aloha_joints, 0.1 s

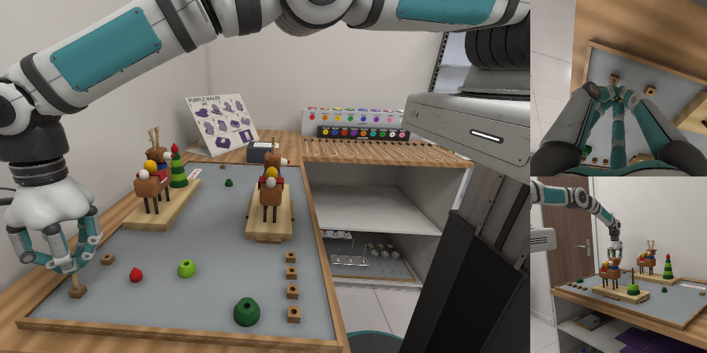R joints -12 79 38 0 63 138, 778 160 951, 0 0 -100, -59 -81 0, 9, tips 0 -14 147, 9 -3 150, 8 11 147, -7 9 147, -14 -5 147. Torso joints 860. Base. Camera 441 468 1249, 4 -92 -39, -100 -6 3
[-0.217, 1.385, 0.658, 0.003, 1.095, 2.413, 0.06, 0.000, -0.014, 0.147, 0.009, -0.003, 0.150, 0.008, 0.011, 0.147, -0.007, 0.009, 0.147, -0.014, -0.005, 0.147, 0.860, 0.000, 0.000, 0.000]

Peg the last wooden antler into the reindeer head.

[-0.202, 1.330, 0.695, 0.004, 1.111, 2.398, 0.00, 0.000, -0.005, 0.142, -0.004, 0.001, 0.139, 0.000, 0.000, 0.139, 0.001, -0.002, 0.139, -0.001, 0.000, 0.140, 0.860, 0.000, 0.000, 0.000]
